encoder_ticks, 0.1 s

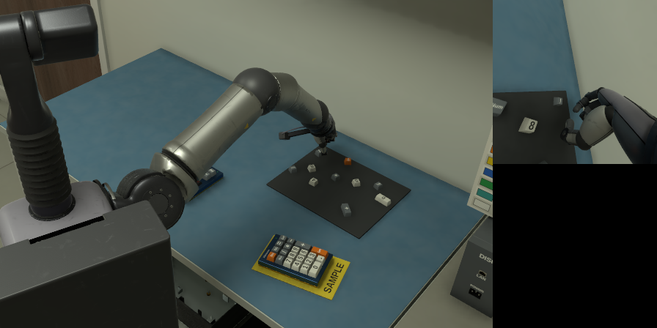R joints 150 59 -48 69 20 -7 -57, 308 -716 848, -15 -23 -96, 78 -63 3, 8, tips 14 25 90, 15 54 91, 6 37 63, -9 34 56. Torso joints 721. Base. Camera -682 65 1787, 68 -38 -62, -48 -88 1
3752,2716,1498,2838,2274,1964,1400,8,14,25,90,15,54,91,6,37,63,-9,34,56,721,0,0,2048

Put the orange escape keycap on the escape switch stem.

3707,2799,1523,2678,2289,1866,1295,8,14,25,90,15,54,91,6,37,63,-9,34,56,722,0,0,2048
